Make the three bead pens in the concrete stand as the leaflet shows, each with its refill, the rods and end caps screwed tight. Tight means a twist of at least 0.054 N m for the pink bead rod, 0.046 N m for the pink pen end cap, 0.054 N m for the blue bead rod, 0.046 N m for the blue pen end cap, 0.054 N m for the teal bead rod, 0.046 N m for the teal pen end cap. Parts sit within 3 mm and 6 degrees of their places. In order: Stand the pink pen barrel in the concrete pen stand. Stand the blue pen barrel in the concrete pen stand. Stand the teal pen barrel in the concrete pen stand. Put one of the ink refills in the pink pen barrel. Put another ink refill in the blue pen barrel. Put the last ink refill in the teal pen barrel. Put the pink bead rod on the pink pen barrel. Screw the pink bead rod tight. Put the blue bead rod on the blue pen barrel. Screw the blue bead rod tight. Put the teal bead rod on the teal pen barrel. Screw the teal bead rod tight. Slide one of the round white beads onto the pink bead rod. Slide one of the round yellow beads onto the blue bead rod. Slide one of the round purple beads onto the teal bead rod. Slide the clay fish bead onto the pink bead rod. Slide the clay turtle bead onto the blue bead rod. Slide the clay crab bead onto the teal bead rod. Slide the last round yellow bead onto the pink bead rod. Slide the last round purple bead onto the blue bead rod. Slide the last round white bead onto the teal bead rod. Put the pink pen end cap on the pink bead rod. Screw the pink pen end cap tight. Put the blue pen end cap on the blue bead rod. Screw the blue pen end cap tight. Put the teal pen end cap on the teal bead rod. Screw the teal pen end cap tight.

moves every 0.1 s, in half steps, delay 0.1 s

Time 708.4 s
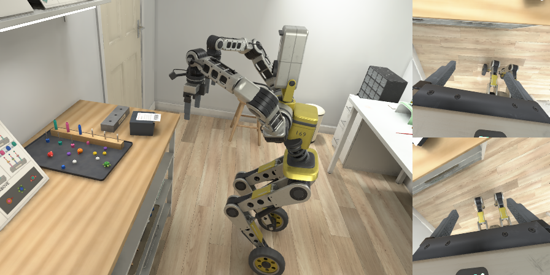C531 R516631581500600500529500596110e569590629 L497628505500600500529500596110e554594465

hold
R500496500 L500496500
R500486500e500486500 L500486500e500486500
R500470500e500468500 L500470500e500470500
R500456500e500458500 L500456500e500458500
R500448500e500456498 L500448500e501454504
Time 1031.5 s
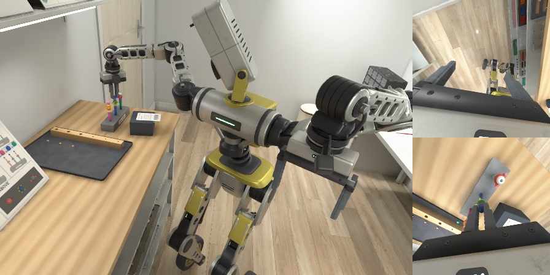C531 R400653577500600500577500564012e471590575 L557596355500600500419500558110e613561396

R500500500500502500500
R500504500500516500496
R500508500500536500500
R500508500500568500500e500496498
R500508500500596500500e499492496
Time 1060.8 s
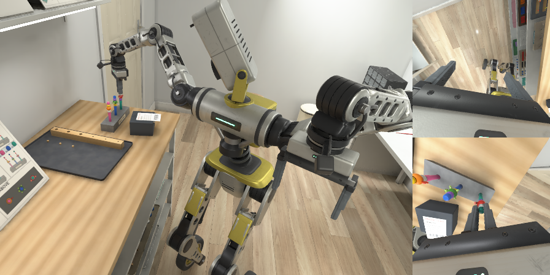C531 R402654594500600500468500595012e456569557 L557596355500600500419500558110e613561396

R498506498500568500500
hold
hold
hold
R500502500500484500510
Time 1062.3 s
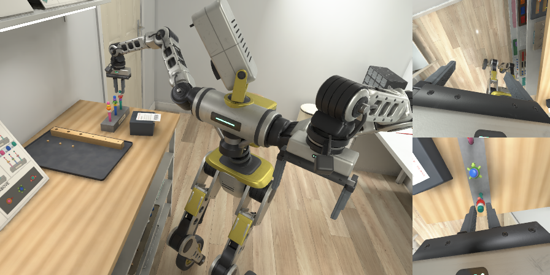C531 R402653594500600500403500476022e464575566 L557596355500600500419500558110e612561396

R500500500500390500500
R500500500500388500500
R500500502500388500500
R500500500500390500500
R500500500500390500500e512526516
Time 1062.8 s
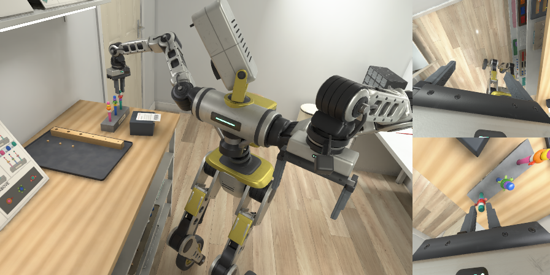C531 R402653594500600500470500405022e467581570 L557596355500600500419500558110e613561396

R500502500500388500500
R498500500500388500500
R500500500500390500500
R500500500500390500500
R500500500500390500500
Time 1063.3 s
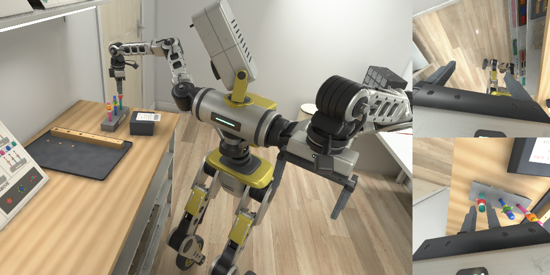C531 R402653594500600500557500418022e470586573 L557596355500600500419500558110e612562396

R500500500500388500500
R500502498500388500500
R500500500500388500500e506522509
R500500500500390500500
R500500500500390500500
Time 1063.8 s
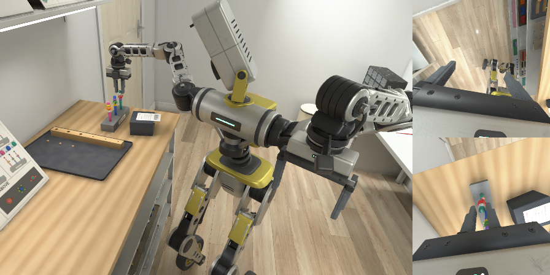C531 R402653594500600500599500516022e471591575 L557596355500600500419500558110e612561396

R500500500500388500500
R500500500500388500500
R500502500500388500500
R500500500500396500500
R500500500502434500500
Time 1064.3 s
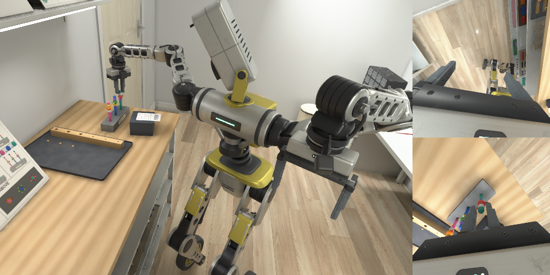C531 R402654594500600500548501588022e472595576 L557596355500600500419500558110e612561396

R500500500
hold
hold
R500500500500500500487
Re498508502
hold
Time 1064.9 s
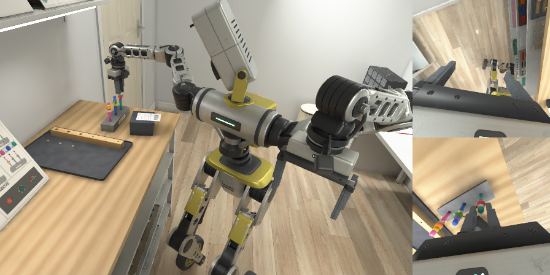C531 R402654594500600501539500592012e472595576 L557596355500600500419500558110e612561396

hold
R500502500500510500500
R500506500500524500500
R500508500500550500500
R500508500498582500500
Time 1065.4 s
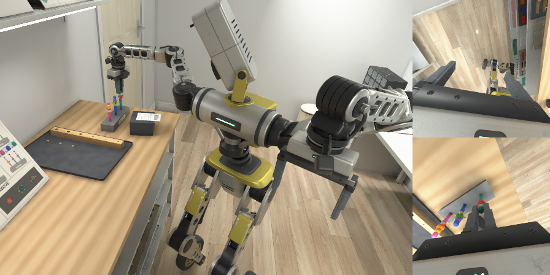C531 R402654594500600501550500587012e472595576 L557596355500600500419500558110e612561396

R500508500498604500500
R500508500500612500500
R500508500500612498500e495492497
R498508500500612500500
R498508500500612500500
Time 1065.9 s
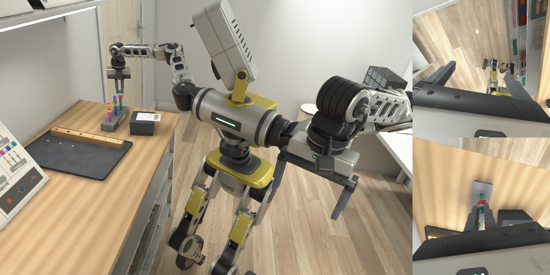C531 R402654594500600500599500510012e471591575 L557596355500600500419500558110e613561396

R500508500500612500500
R500508500500612500500
R500508500500612500500
R500508500500612500500e497488495
R500506500500612500500
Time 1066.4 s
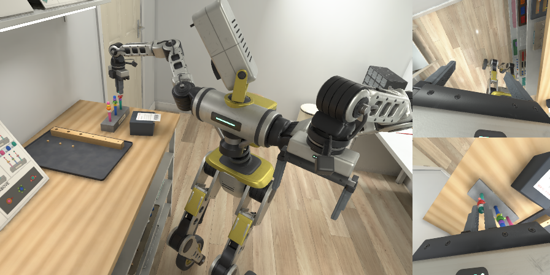C531 R402654594500600500561500421012e469587573 L557596355500600500419500558110e613561396

R500506500500614500500
R498506500500614500500
R498506500500612500500
R498506500500612500500
R500506500500612500500
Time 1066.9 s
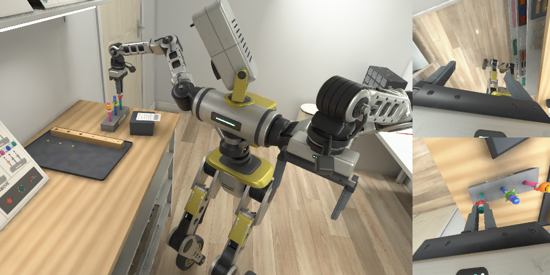C531 R402654594500600500464500407012e467581570 L557596355500600500419500558110e613561396

R500506500500612500500e491484488
R500506500500612500500
R500506500500612500500
R498506500500612500500
R498504500500612500500
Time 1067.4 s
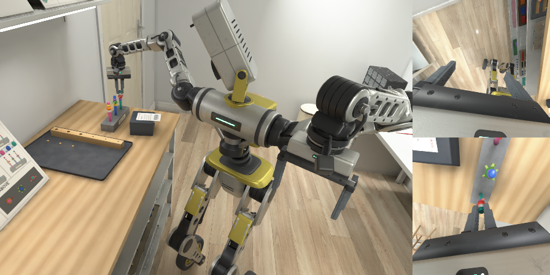C531 R402654594500600500402500482012e464576566 L557596355500600500419500558110e612561396

R500504500500612500500
R500504500500612500500e483484481
R500504500500612500500
R500504500500612500500
R500504500500612500500
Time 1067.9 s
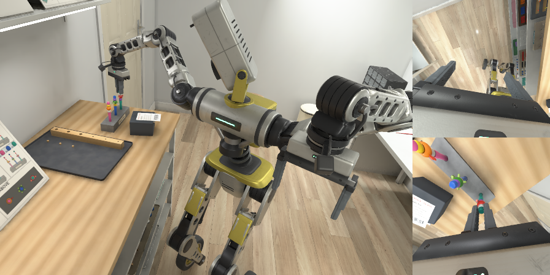C531 R402654594500600500433500574012e459571560 L557596355500600500419500558110e612561396

R498504500500614500500
R500504500500590500500e481492482
R500504500500544500500
R500504500500512500500
hold
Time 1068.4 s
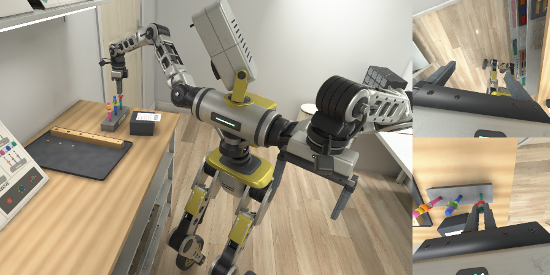C531 R402654594500600500498500600012e455569556 L557596355500600500419500558110e612561396

hold
R500500500500484500510
R500498500500462500500
R498498500500430500500
R500498500500404500500
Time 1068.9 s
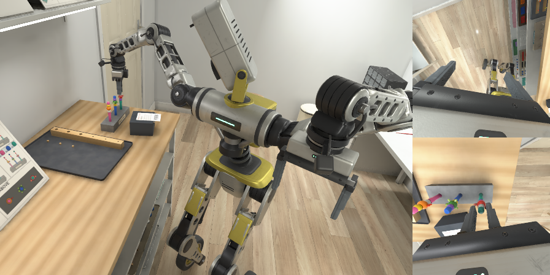C531 R402654594500600500479500598022e456570557 L557596355500600500419500558110e612561396

R500498500500392500500
R500500500500388500500e527518529
R500500500500388500500
R500500502500388500500
R500500500500388500500
